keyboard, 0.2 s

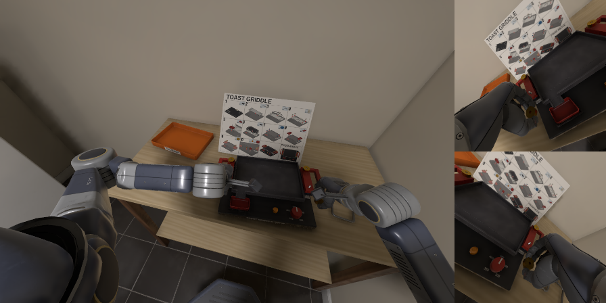R 303 496 263, 0 100 1, 16 -1 99, 20, tips 15 30 123, 21 65 125, 4 64 125, -12 60 122, -28 62 109. L -5 495 312, 0 100 1, -16 1 -99, 19, tips 15 -31 124, 21 -64 125, 4 -66 125, -13 -60 121, -28 -62 109. Base. Camera 627, 0 71 70, 100 0 0

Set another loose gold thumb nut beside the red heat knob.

R> a2 f37 s13 x15 L> a2 f37 s13 x15 thumb -1 2 1
